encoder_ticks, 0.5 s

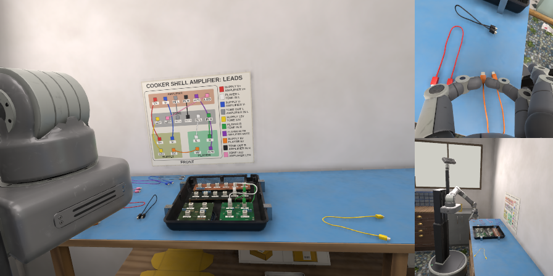R joints -105 76 -46 93 -141 -67 37, 329 369 39, 32 -59 -74, -80 -59 12, 5, tips 0 -16 157, 30 101 173, 0 12 160, -30 101 173. Torso joints 889. Base. Camera -128 -424 437, 85 50 -19, 49 -87 -8
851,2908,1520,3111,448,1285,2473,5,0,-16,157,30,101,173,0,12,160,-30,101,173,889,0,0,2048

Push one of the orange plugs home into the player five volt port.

864,2802,1483,3150,472,1149,2570,0,0,-9,154,30,96,175,0,2,155,-30,96,176,889,0,0,2048
